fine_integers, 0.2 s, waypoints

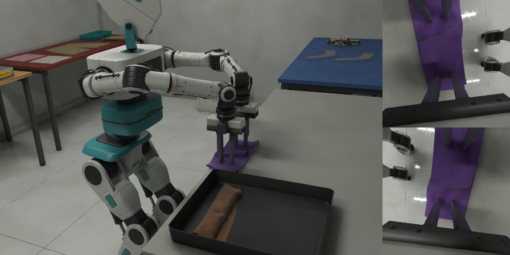R 559 -148 15, 0 0 -100, 100 6 0, 30. L 551 14 15, 1 0 -100, -100 -6 -1, 30. Base. Camera 1062 -1297 661, -45 81 -38, 88 47 -4
55934,-14818,1489,21490,22856,35,2953,55086,1352,1503,-22808,21515,-61,2987,0,0,0

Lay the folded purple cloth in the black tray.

53544,-14954,1382,21555,22833,75,2957,52704,1271,1500,-22822,21536,-21,2994,13,2,0
